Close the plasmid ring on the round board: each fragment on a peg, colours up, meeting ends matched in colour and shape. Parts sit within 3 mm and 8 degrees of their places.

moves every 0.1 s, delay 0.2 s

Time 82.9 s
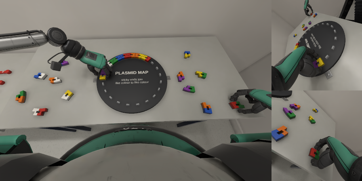C564 R621605284500600500491500600034t515522624i524570626m506571625r490540566l479539559e613519186 L463602322500600500400500503026t515475624i524434626m506434625r490457556l478458551e385527267 E498558

Rt500501499i500497499m500499499 Lt500501500i500498500m500498500
Rt501510497i499494498m500497498r500500499l500500499 Lt500502500i500497500m500497500
Rt502518494i499490497m499493496r500500497l500500497 Lt500506500i500493500m500494500r500502502l500501502
Rt503524492i498488496m499490496 Lt500505500i500494500r500501504l500501503
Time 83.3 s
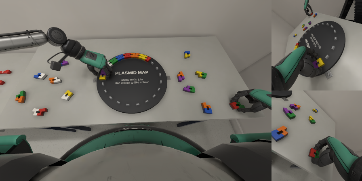C564 R621605283500600500491500600027t515524625i524566626m507567625r490540566l479539559e613519186 L463602322500600500400500503031t515477625i523431626m506431626r490457556l478458551e385527267 E498558

Rt503523493r500500497 Lt500503500
Rt503523493i498487496m500489496r500500497l501501498 Lr500501507l501502505
Rl501501498 Lr500501505l501501504
Rr500500497l501501498 Lr500501505l501501504
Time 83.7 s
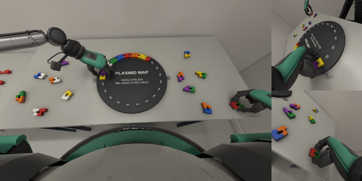C564 R621605283500600500491500600025t515526624i524566626m506566625r491540562l479539556e613519186 L463602322500600500400500503041t514481624i523425626m506426626r490459561l478460555e385527266 E498558

Rr500500497l500500498
hold
Rr499501497l500500498 Ll500500501
hold
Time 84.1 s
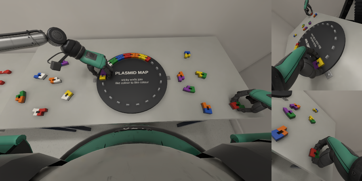C564 R621605283500600500491500600025t515526624i524565626m507566625r491540559l479540553e613519186 L463602322500600500400500503041t514481624i523425626m506426626r490460566l479461559e385527266 E498558

R500498500 L500498500t501502500i500498500m500498500
R499488500m499489496r500501499l500501499 L500488500t501503500i500497500m500496500
R498478501 L498477500
R493473510 L488472497500499500500t500502500
R486473523500502501500r500501499l500501499 L475475492500497500500
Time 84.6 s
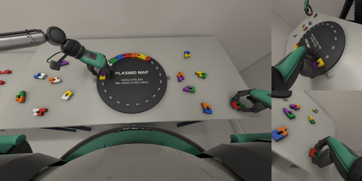C564 R621602283500600500491500600024t515526624i524565626m507566625r490541557l479541552e612518184 L462598322500600500400500503045t515483624i523423626m506423626r490460566l479461559e384526265 E498558

R476474542500505501500e522499526 L456483487500494500500
R468477556499507500500e533508543 L441491483500493500500
R461485563500509500500e538516558 L432496480499492500500
R455494562500511500500e536518568 L430499479499492500500
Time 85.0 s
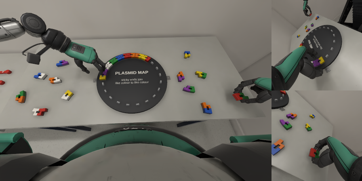C564 R614592296500600500496500600024t515526624i524565626m506566625r490542556l478542551e620518195 L449590318500600500400500497047t515484624i523423626m506422626r490460566l479461559e378526249 E498558

R448498555501512500500e528518575 L430501479499492500500
R442500548500513500500 L430501479499492500500
R435499538500514500500 L429500479500492501500
R430500528500516500500 L429501479500492501500
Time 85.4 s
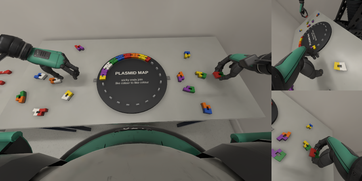C564 R595589320500600499511501599024t515526624i524565626m506566625r490542556l478542551e632525226 L421589309501600500401501486047t515484624i523423626m506422626r490460566l479461559e375529227 E498558

R426500516501518500500 L429505479499492500500e504506474
R425500509500521500500e470513595 L430509479499492500500e502506482
R427501511500524500500e454511596 L433512480499493501500e502505489
R430499518500527500500e438508591 L439512483500493501500
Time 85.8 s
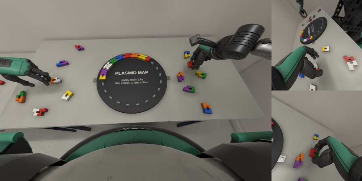C564 R566589330500600500534500594024t515526624i524565626m506566625r490542556l478542551e626531263 L392590300501600500403501474047t515484624i523423626m506422626r490460566l479461559e377530215 E498558

R435506525500528500500 L453515486499495501500
R441508531500526500500 L469513491500496501500
R455512526500520500500 L485511496
R470513517500513501500e459505522 L495508499
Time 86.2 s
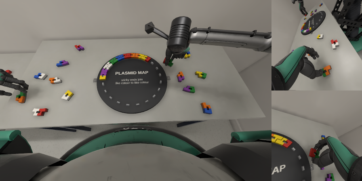C563 R539591338500600500566500575024t515526624i524565626m506566625r490542556l478542551e599536295 L370595294501600500406501466047t515484624i523423626m506422626r490460566l479461559e377531214 E498558

R486511508500506501500e480497510 L500504499
R496509503e493495504 L501501499
R500506500e499498501
R501505500
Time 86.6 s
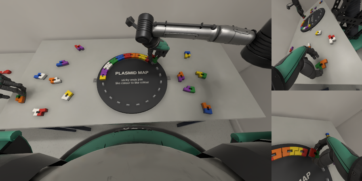C563 R528596345500600499578500563024t515526624i524565626m506566625r490542556l478542551e588537301 L367599293500600500406500465047t515484624i523423626m506422626r490460566l479461559e377531215 E498558

hold
hold
R500500499
hold
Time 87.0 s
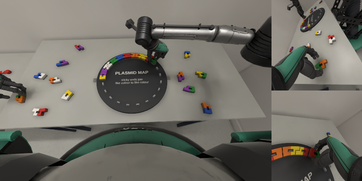C564 R528597345500600500578500563024t515526624i524565626m506566625r490542556l478542551e588537301 L367598293500600500406500465047t515484624i523423626m506422626r490460566l479461559e377531215 E498558

hold
hold
L500501500
R501501500 L499503499
R501503500 L498504499
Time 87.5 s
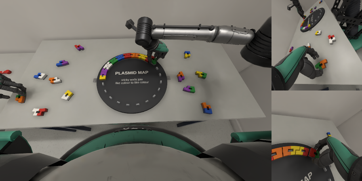C564 R528597345500600500577500563024t515526624i524565626m506566625r490542556l478542551e588537301 L367598293500600500406500465047t515484624i523423626m506422626r490460566l479461559e377531215 E498558

R501504500 L499505499
R500505500 L500505500t500498500i500501500m500501500
R500506500 L500505500t500493499i500504499m500503499r500500499l500500499
R500506500 L500505500t500498500i500501500m500501500r500500501l501500500
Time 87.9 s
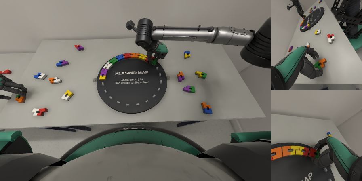C564 R528599345500600500578500563024t515526624i524565626m506566625r490542556l478542551e588538301 L367601293500600500406500465047t515484624i523423626m506422626r490460566l479461559e377531215 E498558

R500505500 L500506500i500501500m500502500
R499505500 L500506500r500500501l500500501
R499505500 L500505500
R500505500 L500504499
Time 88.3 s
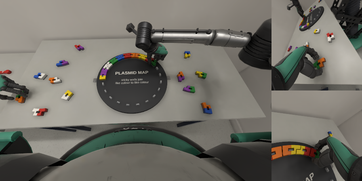C564 R528601345500600500578500563024t515526624i524565626m506566625r490542556l478542551e588539301 L367603293500600500406500465042t515481624i523424626m506424625r490460566l479461560e377531216 E498558

R500506500
R500505500
L500500500
hold
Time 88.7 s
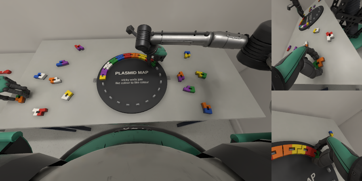C563 R528603345500600500578500563024t515526624i524565626m506566625r490542556l478542551e587540301 L367604293500600500406500465042t515482624i523425626m506425625r490460566l478461560e377531217 E498558

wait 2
R500501499t502514497i499492498m500494498 Lt500495500i500505500m500505500
R500500499t500502500i500499500m500499500 Lt500490500i500511500m500510500
R500499500t500499500i500501500m500501500 Lt500488500i500513500m500512500
Rt500499500i500502500m500501500 Lt500489500i500508500m500511500
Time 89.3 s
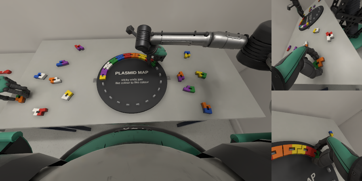C564 R528603345500600500577500563025t515526624i524565626m506566625r490542556l478542551e587540301 L367604293500600500406500465038t515480625i523427626m506427625r490460566l478461560e376531217 E498558

Rt500499500i500502500m500502500 Lt500495499i500502499m500501499r500500499l501500499
Rt500498500i500503500m500503500 L500500500t501485495i499505497m500504496r500500497l501500497
Rt500494500i500507500m500507500r500499502l500499502 Lt502477492i499509496m500508495
Rt500495500r500499504l500499503 Lr500500497
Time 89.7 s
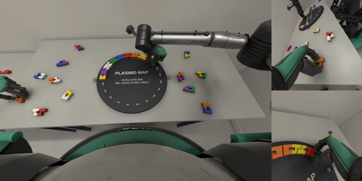C564 R528603345500600500577500563030t515523625i524568626m506568625r490542556l478542551e587540301 L367604293500600500406500465027t515475625i524433626m506433626r490460566l479461560e376531217 E498558

Rt500497500m500504500l501498506 Lt502478493i498513497m499512496r500500497l501500497
Rr500499506l500499503
Rr500499505 Lr500500497
Rr500499505l500500502 Lr500500497l500500498
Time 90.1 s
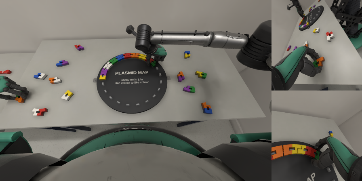C564 R528603345500600500577500563040t515519625i524574626m507574625r490541560l478540555e587540301 L367604293500600500406500465025t515473624i524433625m506433625r490460562l479461556e376531217 E498558

Rr500500502
Rr500500502 Lm500511496r500499497l500500498
Rl500500502
hold
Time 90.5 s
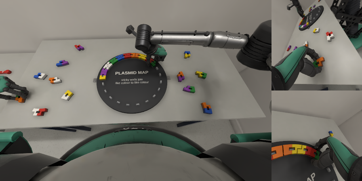C564 R528603345500600500577500563041t515519625i524574626m507574625r490540565l478540557e587540301 L367604293500600500406500465025t515473624i523434626m506433625r490460558l479461553e376531217 E498558

R501498500t500498500i500502500m500502500 L500498500r500499499l500499499
R501489499t500497500i500504500m500504500l501499501 L500488500
R501478498500499500500 L502477500
R506472493500493500500e514484496 L512472503r499499499l500499499
R513474485500484500500e528481488 L525473506
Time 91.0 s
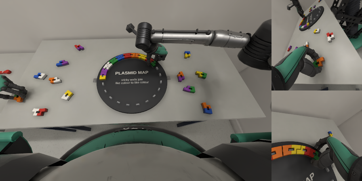C564 R528598344500600500577500564046t514517625i524577626m507578625r490540566l479539559e588538301 L367600293500600500406500465025t515473624i523434626m506433625r490459557l479460552e377531215 E498558

R524481475500472500500e548483473 L545476511
R532487469500462500500e563486456 L561480515499499500500r500498499l500499500
R535493470500457500500e564489443 L570488517
R534497478500456500500e559492433 L571495517500499499500
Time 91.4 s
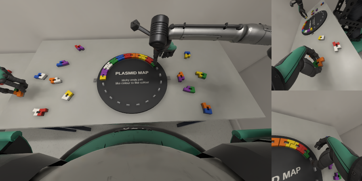C563 R537590336500600500550500587047t514516625i524578626m507578625r490540566l479539559e606531291 L384591297499600500407499464025t515473624i523434626m506433625r490458556l478459551e378531212 E498558

R538499487500456500500e550494424 L570499517
R543500492500456500500 L568500517
R545500487500461500500 L562501516
R544500479500466501500 L556500514
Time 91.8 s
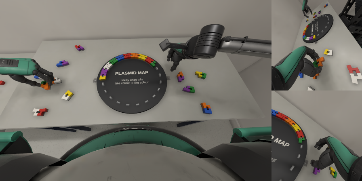C563 R552590329501600499489501599047t514516625i524578626m507578625r490540566l479539559e627529261 L412589305500600500407500464025t515473624i523434626m506433625r490457556l478458551e376530218 E498558

R541500472500468501500 L551500513501499500500
R538500464501468500500 L550500512
R534501458501468500500e497499437 L551500513
R530505451500467500500e492501443 L554500514
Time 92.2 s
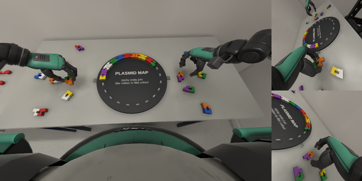C563 R568590318500600500444500583047t514516625i524578626m507578625r490540566l479539559e632527232 L434589310499600500407499463025t515473624i523434626m506433625r490457556l478458551e375528229 E498558

R526509446499464500500e489503451 L557500515500499500500
R523512442499462500500e488502459 L560500515e511493554
R520513443499460500500e489502469 L565500516e518491560
R518513449498463500500e492501480 L568499518e526489564
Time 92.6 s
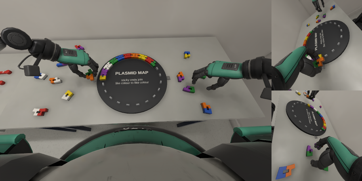C563 R579592296500600501412500547047t514516625i524578626m507578625r490540566l479539559e628528210 L458590316499600499407499462025t515473624i523434626m506433625r490457556l478458551e378526249 E498558

R514514463498472500500 L570500518e536491565
R510513478498482500500 L569500519501499500500e541492560
R505511490498491500500 L570500519e548494556
R502508496 L570500519e552496550
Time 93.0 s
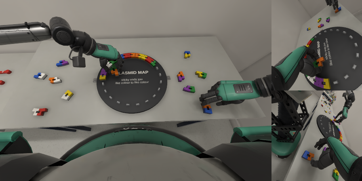C564 R585597280499600502400499508047t514516625i524578626m507578625r490540566l479539559e625528203 L486589323499600499408499462025t515473624i523434626m506433625r490457556l478458551e391522275 E498558

R501504499 L570500519501499499500e557498544
L568500519e559501537
L566503518501499500500e560503530
L558506516501499500500e557506523
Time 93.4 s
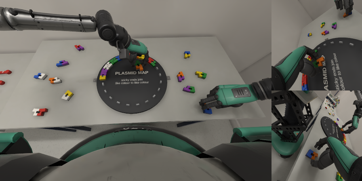C563 R585600280499600500400499506047t514516625i524578626m507578625r490540566l479539559e626528204 L515589330500600499408500461025t515473624i523434626m506433625r490457556l478458551e415521294 E498558

L543509512
L526511508
L510510505
L502509502
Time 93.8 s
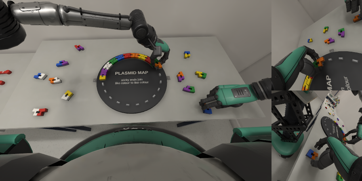C564 R585600279499600500400499506047t514516625i524578626m507578625r490540566l479539559e625528204 L534593334500600499408499460025t515473624i523434626m506433625r490457556l478458551e432524301 E498558

L499506501
L499504501
R500500500
L500501500m500510497
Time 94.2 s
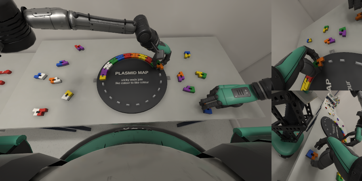C563 R585600279499600500400499506047t514516625i524578626m507578625r490540566l479539559e626528204 L535596335500600500408500460025t515473624i523434626m506433625r490457556l478458551e434526301 E498558

hold
hold
hold
R500501500 L500500500500499500500
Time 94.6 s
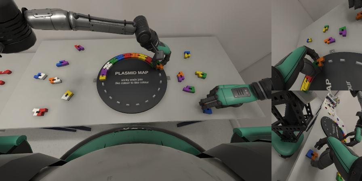C564 R585600279499600500400499506047t514516625i524578626m507578625r490540566l479539559e626528204 L535596335500600500408500460025t515473624i523434626m507433625r490457556l478458551e434526301 E498558

R499503500 L500501499
R499504500500499499500 L500502499500499500500
R499505500 L500503499
R500505500500500500500t501502500i500499500 L500504500
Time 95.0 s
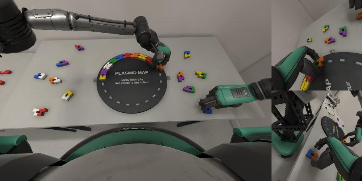C563 R585601280500600500400500505047t514516625i524578626m507578625r490540566l479539559e626528205 L535597335500600500409500459025t515473624i523434626m507433625r490457556l478458551e434526301 E498558

R500506500t501506499i499497499m500497499r500500499 L500505500
R500505500t500502500i500497500m500497500r499500500 L500505500
R500505500t500504500i500497500m500498500 L499505500
R500506500t500498500i500499500 L499505500
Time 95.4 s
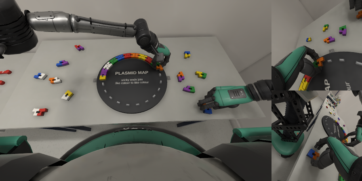C564 R585603280500600500400500505041t515520624i524576625m507576625r490540566l479539559e626528206 L535599335500600500409500459025t515473624i523434626m507433625r490457556l478458551e434527301 E498558

R500506500t500499500 L499505501
R500505500 L500504500
Ri500501500 L500504500
L500505500
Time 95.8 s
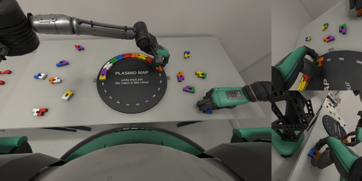C564 R585605280500600500400500505042t515519624i524575625m507576625r490540566l479539559e627528207 L535601335500600500409500459025t515473624i523434626m507433625r490457556l478458551e434529301 E498558

L500505500
L500504500
hold
hold
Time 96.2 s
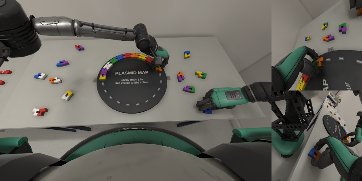C563 R585606280500600500400500505042t515519624i524575625m507576625r490540566l479539559e627528207 L535602335501600500409501459025t515473624i523434625m507434625r490457556l478458551e435529302 E498558

Rt500504500i500496500m500496500 L500501500t502485496i499508498m499507498
Rt500509500i500491500m500491500 L499499500t500496500i500502500m500502500
Rt500512500i500488500m500488500 Lt500501500i500499500m500499500
Rt500511500i500488500m500488500 Lt500501500i500498500m500498500
Rt500503499i500499499m500499499 Lt500501500i500498500m500498500
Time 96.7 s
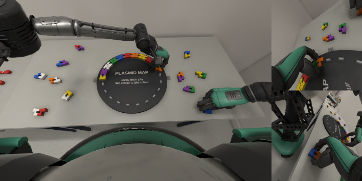C564 R585606279500600500400500505028t515525624i524568626m507569625r490540566l479539559e627528207 L534601335500600500409500459027t515475625i523433626m506433626r490457556l478458551e434529301 E498558

R500500500t501513496i499497498m499496497r500501498l500500498 Lt500502500i500497500m500497500
Rt502522493i498494497m499493496r501500497 Lt500506500i500494500m500494500r500501502l500501501
Rt502522493i498491497m499491496l501500497 Lr500504504l501502505
Rt502521493i499488497m500488496r500500497 Lt500504500r500501505l500501503
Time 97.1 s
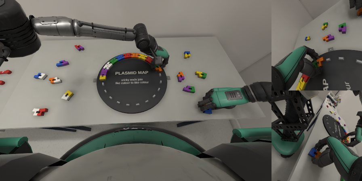C564 R585606280500600500400500505026t515527624i523568625m506568625r490540564l478539558e627528207 L534602335500600500409500459033t514477625i523429626m506429626r490457556l478458551e434529301 E498558

Rr500500497l501501497 Lr500503505l501501506
Rr500500497 Lr500500506l501501504
Rm499489496r500500497l500500498
Rr500500497l500500498 Ll500500502
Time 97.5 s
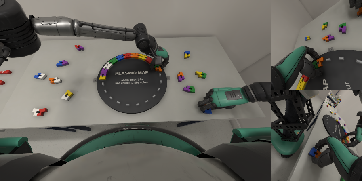C563 R585606280500600500400500505025t515527624i524567625m507567625r490540561l479540555e627528207 L534602335500600500409500459041t514481625i523426626m506425626r490460563l478460557e434529301 E498558

Ll500500501
Lr500500501
Rr500501498l500501498 Lt501499500
R500498500 L500497500t501502500i500498500m500498500
R500488500 L500488500t501503500i500496500m500497500e500490500
R498477501r499501499l500501499 L498477499t500503500
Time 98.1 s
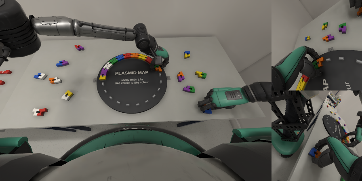C563 R585606280500600500400500505025t515527624i524567625m506567625r490540558l479540552e627528207 L534602335500600500409500459041t515481625i523426626m506425626r490460566l479461559e434529301 E498558

R491472508500499500500 L488473495500502500500
R481473516500498500500e506505516 L475475490500505500500
R467474530500497500500r500502499 L454483484500510500500
R456477541500496500500 L438491479499514500500e441499476
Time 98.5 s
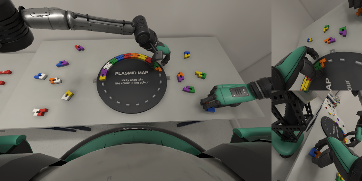C563 R583597282500600500400500504025t515527624i524567625m506567625r490541556l478542551e627528209 L531593334500600500408500461047t515484625i523422626m506423626r490460566l479461559e428524300 E498558

R449485547500495500500 L429496476499516500500e437503467
R447494548500494500500 L427499475499516500500e439507460
R448498548501495500500 L427501473499516500500e443509454
R449500547501495501500 L428501473499517500500e449509450
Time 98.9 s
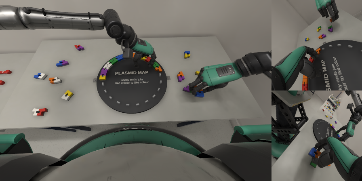C563 R565590298500600499400500498025t515527624i524567625m506567625r490543556l478542551e632528237 L507589325500600501402500479047t515484625i523422626m506422626r490460566l479461559e403524287 E498558

R451505545501495501500 L428500474499517501500e457508448
R454510542501496500500 L427500474499517501500e464505447
R465513532501497500500 L427500474499516501500e470504445
R478514520 L428501474498516500500e477503448
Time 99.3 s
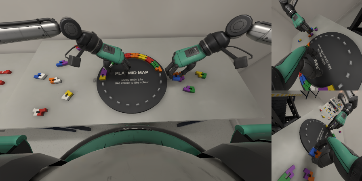C563 R544591317500600499400500490025t515527624i524567625m506567625r490543556l478542551e624527268 L477589315500600501400500501047t515484625i523422626m506422626r490460566l479461559e385527265 E498558

R491511510501499501500 L428504473499517500500
R498510503 L428509473499517501500
R501507501 L431511475499516501500
R501505500 L436513478499514501500
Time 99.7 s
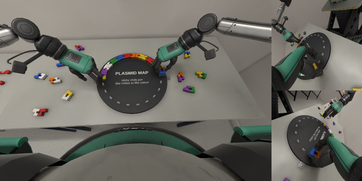C563 R536596325500600499401500488025t515527624i524567625m506567625r490543556l478542551e619529276 L448590304501600501403501524047t515484625i523422626m506422626r490460566l479461559e377528244 E498558

L451514483499511501500
L468514488499507501500
L484512494499504501500
L494508498
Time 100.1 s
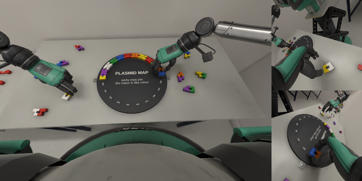C563 R536597325500600500401500488025t515527624i524567625m506567625r490543556l478542551e619529276 L425596296501600501409500541047t515484625i523422626m506422626r490460566l479461559e375528234 E498558

L499504500
R500500500
hold
hold
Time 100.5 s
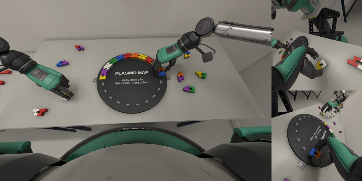C563 R536597325500600500401500488025t515527624i524567625m506567625r490543556l478542551e619529276 L422598295500600500410500543047t515484625i523422626m506422626r490460566l479461559e375529234 E498558

L500501500
R501500499500501500500 L500503500500499500500
R502501499 L499505500500498500500
R502503499 L499505500
R500505499 L500505500
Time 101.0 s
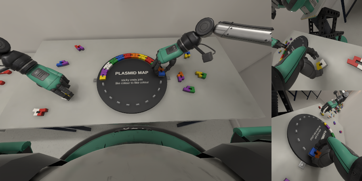C563 R536598324500600500401500489025t515527624i524567625m506567625r490543556l478542551e620529276 L422599295500600500409500542047t515484625i523422626m506422626r490460566l479461559e375529234 E498558

R500505500 L500505500
R500505500 L500505500t500496500i500502500m500502500
R500505501 L500504500t500492499i500504499m500504499r500500499l500500499
R500505500 L500504500t500497500i500502500m500502500r500501500l501500500
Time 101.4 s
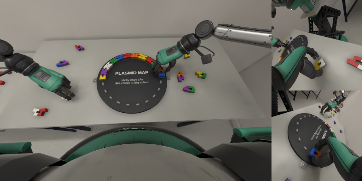C563 R537600324500600500401500489025t515527624i524567625m506567625r490543556l478542551e620530276 L422602296500600500409500541047t515484625i523422626m506422626r490460566l479461559e375529234 E498558

R500505500 L500505500t500501500i500501500r500500501
R500505500 L500505500m500499500r500500501l500500501
R500505501 L500505500
R501505500 L500504500
